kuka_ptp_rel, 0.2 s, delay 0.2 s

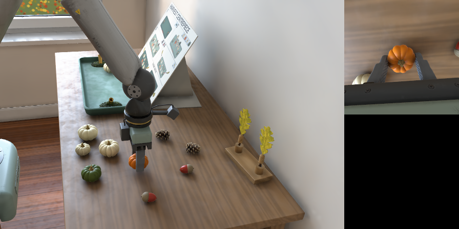R joints 77 26 -28 122 21 36 -28, -40 -416 34, 0 0 -100, -100 3 0, 49. Torso joints 390. Camera -767 -252 635, 81 -28 -52, -29 -96 6

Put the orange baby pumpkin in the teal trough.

PTP_REL {A1 -0.61, A2 -1.13, A3 -0.67, A4 -0.52, A5 -1.06, A6 1.52, A7 0.90}
GRIP(42.7)
